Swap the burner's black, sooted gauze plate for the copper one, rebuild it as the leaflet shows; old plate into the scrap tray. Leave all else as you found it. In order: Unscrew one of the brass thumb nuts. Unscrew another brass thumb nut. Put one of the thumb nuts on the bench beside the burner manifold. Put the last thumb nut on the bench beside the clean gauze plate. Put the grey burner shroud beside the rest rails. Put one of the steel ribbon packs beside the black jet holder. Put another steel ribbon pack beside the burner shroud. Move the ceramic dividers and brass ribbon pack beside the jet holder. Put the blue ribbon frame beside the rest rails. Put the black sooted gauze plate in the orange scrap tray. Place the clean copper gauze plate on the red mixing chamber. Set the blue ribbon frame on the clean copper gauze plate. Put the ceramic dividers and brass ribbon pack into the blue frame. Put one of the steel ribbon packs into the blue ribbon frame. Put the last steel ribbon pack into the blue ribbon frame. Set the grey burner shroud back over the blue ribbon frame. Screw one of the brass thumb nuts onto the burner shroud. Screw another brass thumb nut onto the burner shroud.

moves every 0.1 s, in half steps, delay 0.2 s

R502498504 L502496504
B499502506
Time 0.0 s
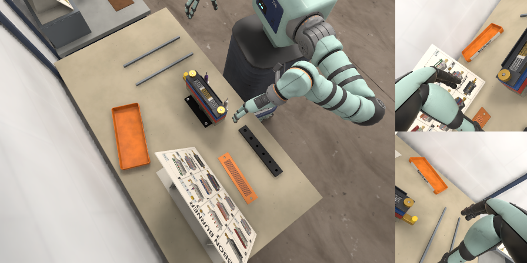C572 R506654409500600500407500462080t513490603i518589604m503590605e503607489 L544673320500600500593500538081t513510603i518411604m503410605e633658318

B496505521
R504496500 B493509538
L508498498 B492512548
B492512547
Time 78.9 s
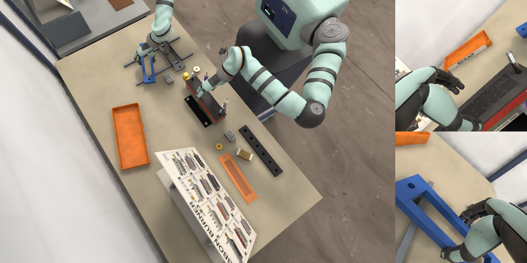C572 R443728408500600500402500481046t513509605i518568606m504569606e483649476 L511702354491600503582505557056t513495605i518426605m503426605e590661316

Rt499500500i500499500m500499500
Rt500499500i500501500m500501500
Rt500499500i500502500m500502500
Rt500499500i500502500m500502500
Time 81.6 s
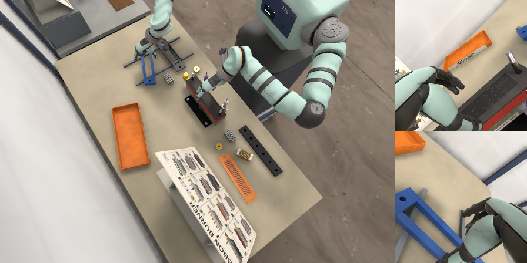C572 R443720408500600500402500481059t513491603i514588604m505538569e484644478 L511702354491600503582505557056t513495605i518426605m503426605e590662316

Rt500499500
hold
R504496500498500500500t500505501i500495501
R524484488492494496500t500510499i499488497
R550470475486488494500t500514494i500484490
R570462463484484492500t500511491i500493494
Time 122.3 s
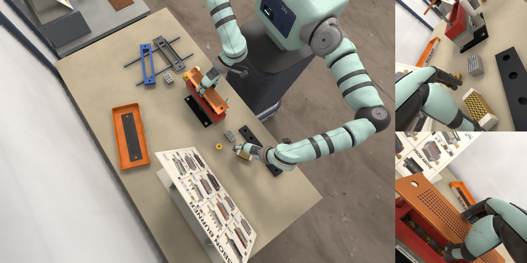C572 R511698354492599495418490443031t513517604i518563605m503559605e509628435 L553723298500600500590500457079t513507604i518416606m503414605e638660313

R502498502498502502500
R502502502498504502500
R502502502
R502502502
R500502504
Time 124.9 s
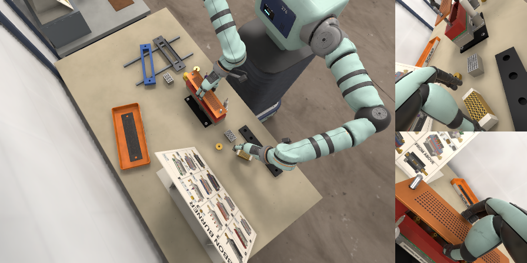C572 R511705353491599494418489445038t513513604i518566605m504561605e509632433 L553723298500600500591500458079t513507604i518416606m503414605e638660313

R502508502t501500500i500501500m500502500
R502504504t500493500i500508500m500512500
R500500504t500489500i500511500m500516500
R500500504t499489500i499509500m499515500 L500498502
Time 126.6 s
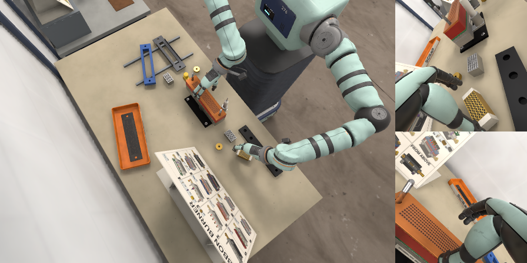C572 R509697355491599494416489447065t513501604i518578605m503578605e509627436 L553723298500600500591500458079t513507604i518416606m503414605e638661313

R427470561502510498500
R421488565502510496500e457498560
R421502565502510496500e455510560
R421510565502512498500
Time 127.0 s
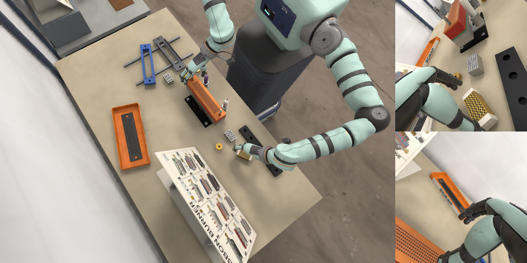C572 R494690367493600496412492454066t513500604i518578605m503578605e501622449 L553723298500600500591500458079t513507604i518416606m503414605e638661313

R423518565502512498500
R425522563500510498500
R425526561500510498500
R425532561502512498500
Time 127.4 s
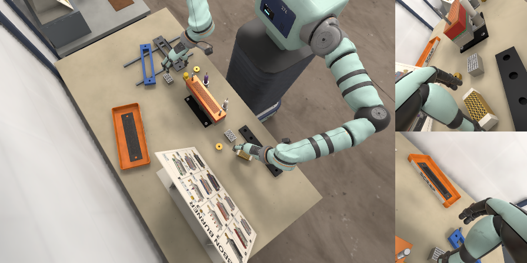C572 R477694381495600497408494461066t513500604i518578605m503578605e493625462 L553723298500600500591500458079t513507604i518416606m503414605e638661313

R427536561502512498500
R429540559502510498500
R429544559500510498500
R433548557500510498500
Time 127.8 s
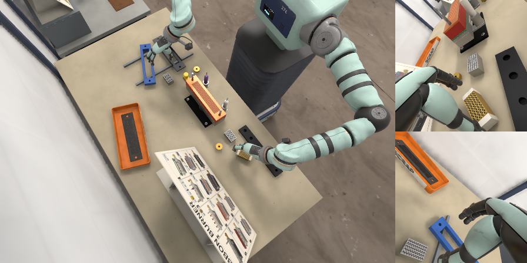C572 R461703394497600499405497469066t513500604i518578605m503578605e488630471 L553723298500600500591500458079t513507604i518416606m503414605e638661313

R437556555502512498500
R443560549502512498500
R458558536500510498500
R474550522500510500500
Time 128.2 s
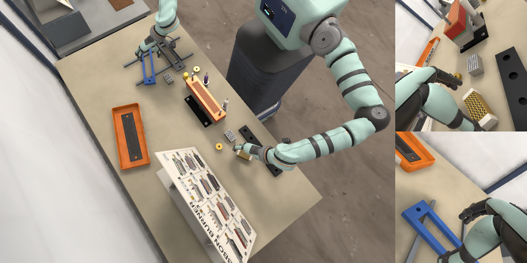C572 R447715405499600500403499477066t513500604i518578605m503578605e484639477 L553723298500600500591500458079t513507604i518416606m503414605e638661313

R490528512500506500500
hold
R502498502
hold
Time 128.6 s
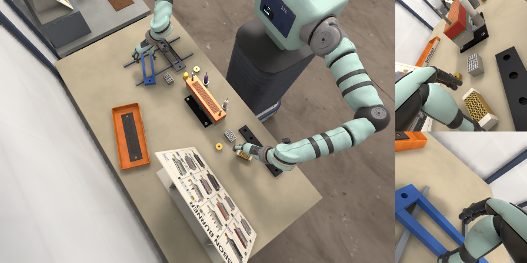C572 R443723408500600500402500481066t513500604i518578605m503578605e483643477 L553723298500600500591500458079t513507604i518416606m503414605e638661313

R500500502
R500514502500502500500
R502530500
R502530500
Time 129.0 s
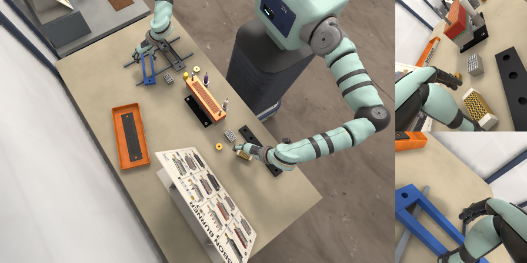C572 R443724408500600500402500482066t513500604i518578605m503578605e483644476 L553723298500600500591500458079t513507604i518416606m503414605e638661313

R502520502
R502508504
hold
hold
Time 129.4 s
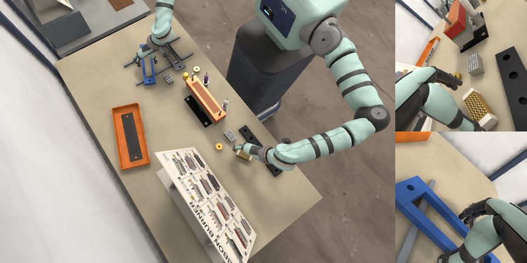C572 R443729407500600500402500482066t513500604i518578605m503578605e482648475 L553723298500600500591500458079t513507604i518416606m503414605e638661313

Rt500503500i500497500m500497500
Rt500509500i500492500m500491500
Rt500512500i500488500m500488500
Rt500512500i500488500m500488500
Rt500501500i500501500m500501500
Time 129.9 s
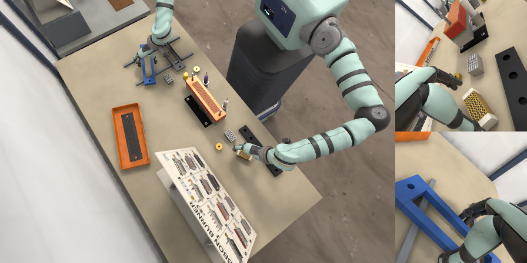C572 R443730407500600500402500482055t513505604i518573605m503573605e482648475 L553723298500600500591500458079t513507604i518416606m503414605e638661313

Rt500508500i500498500m500500499
Rt501516498i500493499m500497499
Rt501519498i500489499m500494499
R500496502
R500490502t501519497i500486498m500491499
R504478500
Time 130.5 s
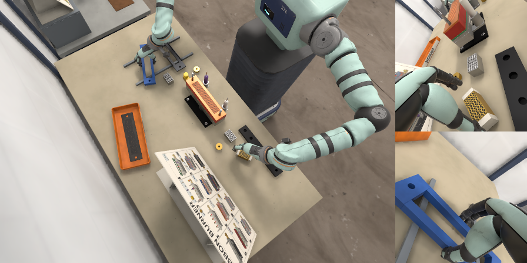C572 R443730407500600500402500482047t513510605i518569605m503570605e482648475 L553723298500600500591500458079t513507604i518416606m503414605e638661313

R516452492500496500500
R532430478500490500500t501520497
R550422465500488500500
R563426455500488500500
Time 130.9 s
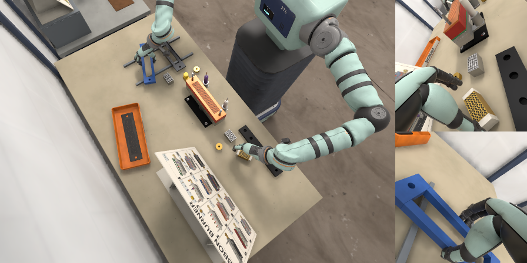C572 R445723406500600500402500480047t513509605i518569605m503569605e483642475 L552723298500600500591500458079t513507604i518416606m503414605e638660313

R571434449500488500500
R575440445500486500500
R575444443500486500500
R575446443500488500500
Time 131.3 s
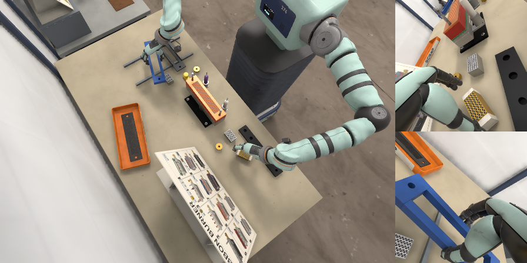C572 R459708395499600500404499471047t513509605i518569605m503569605e487633470 L553723298500600500591500458079t513507604i518416606m503414605e638661313

R579450443500488498500
R579454441500488498500
R579456439498488500500
R581460441498488500500
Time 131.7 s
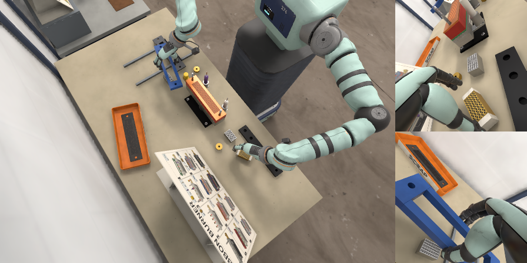C572 R476698382500600500408500461047t513509605i518568605m503569605e493627460 L553723298500600500591500458079t513507604i518416606m503414605e638660313

R581464441500486500500
R581466439500486500500
R583474437498488500500
R581484441498488500500
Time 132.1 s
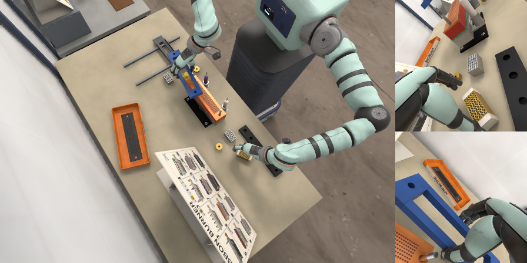C572 R493691368499600500412500453047t513509605i518568605m503569605e501623448 L553723298500600500591500458079t513507604i518416606m503414605e638660313

R567504453498488500500
R546518469498488500500
R522514486
R506502500
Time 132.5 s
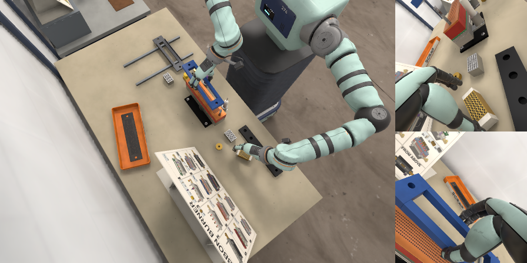C572 R509690355499600500416499445047t513509605i518568605m503569605e509625437 L553723298500600500591500458079t513507604i518416606m503414605e638660313

hold
R500496504500498500500
hold
hold
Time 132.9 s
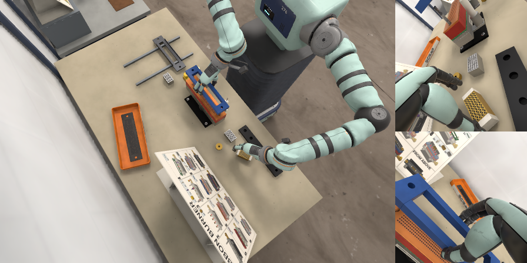C572 R511692354499600500418499443047t513509605i518568605m503569605e509625437 L553723298500600500591500458079t513507604i518416606m503414605e638660313

R502500504502500500500
R502506504504500500500
R500506504
R500504504
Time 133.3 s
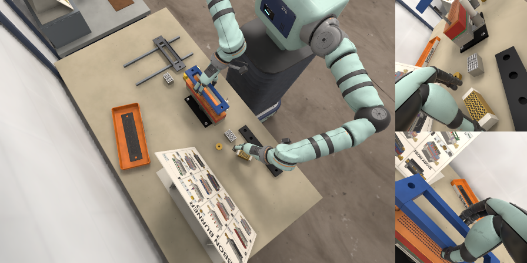C572 R511693354499600501418500443047t513509605i518568605m503569605e509626436 L553723298500600500591500458079t513507604i518416606m503414605e638660313

R502502504
R502502504
hold
hold
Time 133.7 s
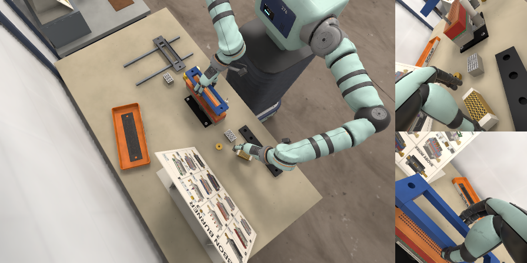C572 R511694354499600502418501443047t513509605i518568605m503569605e509627436 L553723298500600500591500458079t513507604i518416606m503414605e638660313

hold
R502504504 L500514504
R502512504 L498530504
R500512502500498498500 L498528504
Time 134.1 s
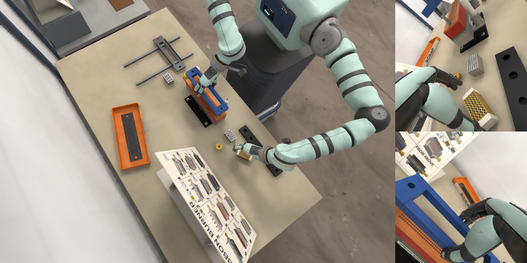C572 R511695354499600502418501443047t513509605i518568605m503569605e509627435 L553723298500600500591500458079t513507604i518416606m503414605e638661313

R500510502 L500518502t500497500m500503500
R500506504 L500508504t500491500i500505500m500508500
R498502506 Lt500488500i500509500m500512500
R500498504 Lt500490500i500507499m500511500
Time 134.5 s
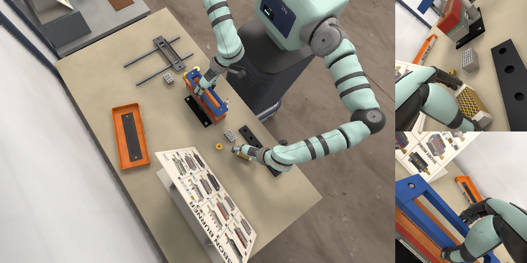C572 R511699354500600502418501442047t513509605i518568605m503569605e508629435 L552729298500600500591500458076t513505605i518416606m503416605e637664313

R502496500 L502496502t500502500i500504498m500505500
R504496500 Lt500497500i500493499m500500499
Lt500490500i500497501m500501499
R504496504 Lt500481500i500503502m500503500
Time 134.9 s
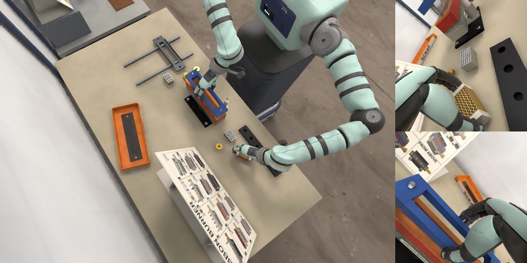C572 R511699354500600502418501442047t513509605i518568605m503569605e509630435 L552730298500600500591500458063t513499605i518424605m503425605e637664313

R504496506 L502494502t501480499i500510502m500507500
R502496506 L502488504m500510500
R500496506 L500482504t500483498i500510500m501512499
L500484504
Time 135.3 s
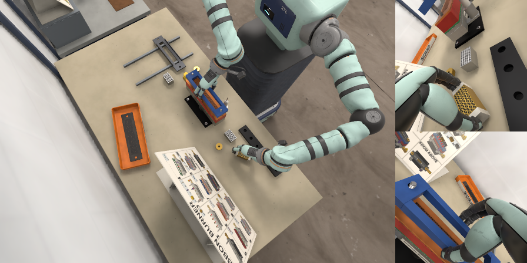C572 R511700354500600502418501442047t513509605i518569605m503569605e508630435 L552729298500600500591500458059t513493605i518421607m503422605e637664313

L500490504500502500500
R500496504 Li499507501m500510499
R500496502
R502498502
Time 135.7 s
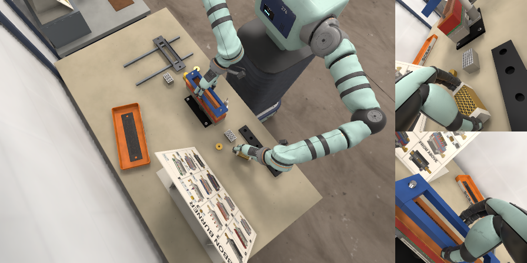C572 R511700354500600502418501442047t513509605i518568605m503569605e508630435 L552728298500600500590500457059t513494605i518423606m504423605e637663313

hold
R502498504
hold
hold
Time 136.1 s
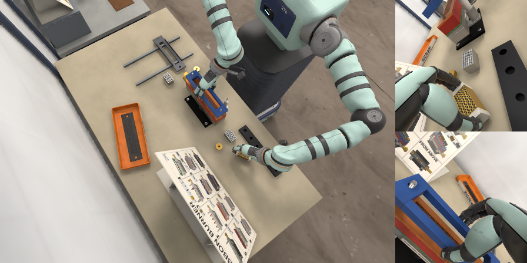C572 R511700354500600502418501442047t513509605i518568605m503569605e508630435 L552728298500600500590500457059t513494605i517422607m503423605e637664313

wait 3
Lt499482498
hold
hold
Ri498487499m501492499
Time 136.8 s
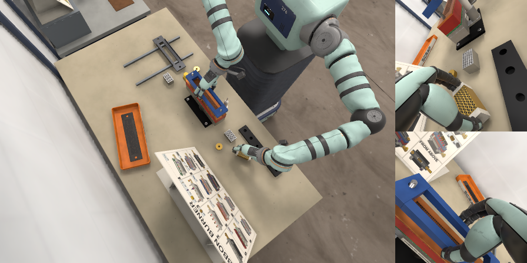C572 R511700354500600502418501442047t513509605i518568605m503569605e508630435 L552728298500600500590500457059t513494605i517422607m503423605e637664313

hold
hold
hold
R500496504
R500504504
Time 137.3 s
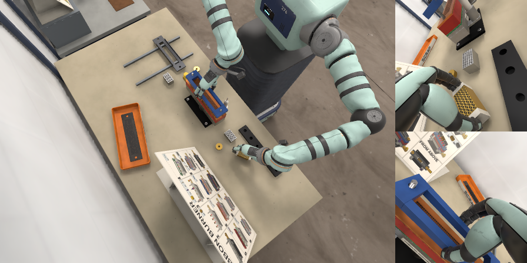C572 R511700354500600502418501442047t513509605i517569606m504569606e508630435 L552728298500600500590500457059t512494604i517422607m503423605e637664313

R502514504
R502520504
R502520504 L502488504
R502514504 L498456508500506500500
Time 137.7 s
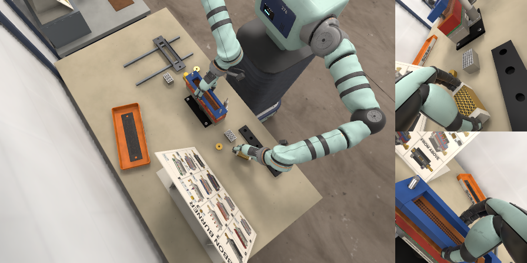C572 R511704354500600502419501442047t513509605i517569606m504569606e508632434 L552728298500600500590500457059t512494604i517422607m503423605e637664313

R500506504t500515498i500490499m500494499 L494422512500512500500e494468500
R500500504t500505500i500497500m500498500 L488402524500516500500
Rt500499500i500501500m500501500 L478398536500516500500
Rt500499500i500501500m500501500 L469404546500516500500
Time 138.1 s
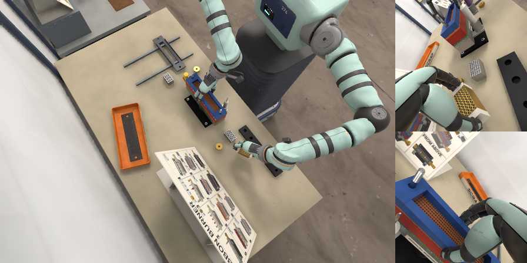C572 R511706354500600502418501442047t513509605i517569606m504569606e508633433 L551714301500600500587500450059t512494604i517422607m503423605e636657313

Rt500499500i500502500m500502500 L461412556500516500500
Rt500498500i500502500m500502500 L455422564502516500500
R502494504t500495500i500506500m500506500 L451428571502516500500
R502478504t500492500i500507500m500508500 L447438577500516500500
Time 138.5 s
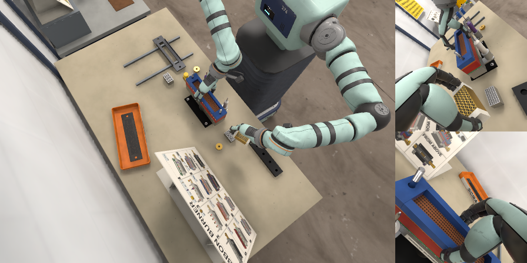C572 R511707354500600502418501442052t513507605i517571606m504571606e508633433 L542696312500600500580500440059t512494604i517422607m503423605e630654312

R496462506t500503500i501498500m500496500 L443450581500516500500
R476452524t500504500m500495500e482482528 L441462583502514500500
R452448543t500509500i501492500 L439472587502514500500i500507500
R433452559498500500500t500503500i500497500m500496500 L435484591502516502500
